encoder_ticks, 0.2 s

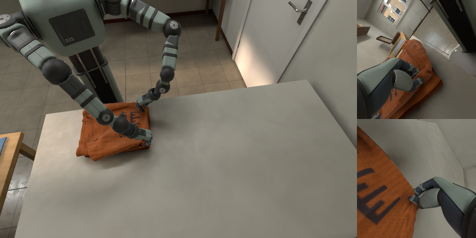R joints 88 -16 8 48 -15 -21 -44, 562 46 831, -6 -13 -99, 40 91 -14, 0, tips 16 36 103, 18 49 106, 8 46 105, -11 40 102. L joints 62 45 88 88 53 -26 -163, 372 133 829, -6 -15 -99, 39 91 -16, 1, tips 12 -35 102, 18 -49 105, 3 -48 104, -11 -44 102. Torso joints 824. Base. Camera 1021 -36 1701, -46 28 -84, 54 84 -2
3053,1866,2134,2594,1874,1808,1550,0,16,36,103,18,49,106,8,46,105,-11,40,102,2757,2554,3044,3044,2653,1754,199,1,12,-35,102,18,-49,105,3,-48,104,-11,-44,102,824,0,0,2048

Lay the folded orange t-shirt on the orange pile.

3039,1860,2136,2566,1879,1795,1553,0,19,71,80,16,23,93,5,34,99,-11,41,102,2762,2555,3039,3034,2655,1745,192,0,18,-66,82,16,-25,93,4,-38,99,-11,-43,102,824,0,0,2048
